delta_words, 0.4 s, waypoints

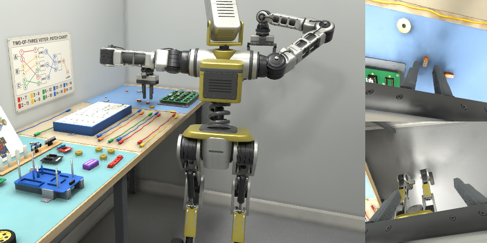R 395 270 1887, 1 100 0, 99 -1 -16, 110. L -178 493 1979, 0 100 0, -94 0 35, 29. Base. Camera 536, 1 30 95, 100 -2 0

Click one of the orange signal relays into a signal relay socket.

R right 0 L right 2 down 24 near 2 tipaway 0 close 11 B500500500
